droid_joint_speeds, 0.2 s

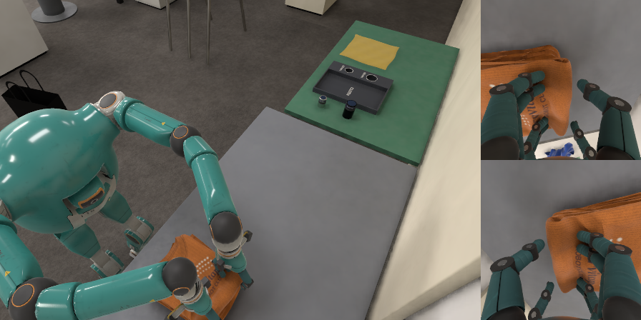R joints 117 40 -71 60 86 -89 -125, 671 -89 123, 16 2 -99, -97 17 -16, 50, tips 0 -34 146, 12 32 147, -12 32 146. L joints 125 29 -87 42 -76 81 31, 685 23 122, 14 -10 -99, 98 -15 15, 50, tips 0 34 146, 12 -32 146, -12 -33 147. Torso joints 384. Base. Camera 852 -209 1000, -33 53 -78, 85 53 0

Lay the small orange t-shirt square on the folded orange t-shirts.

[0.04, 0.00, 0.00, -0.01, -0.06, 0.02, -0.01, 0.55, 0.000, -0.012, 0.000, 0.000, 0.012, 0.000, 0.000, 0.012, 0.000, 0.04, 0.03, 0.00, 0.05, -0.04, -0.06, 0.01, 0.54, 0.000, 0.011, 0.000, 0.000, -0.017, 0.000, 0.000, -0.011, 0.000, 0.000, 0.000, 0.000, 0.00]
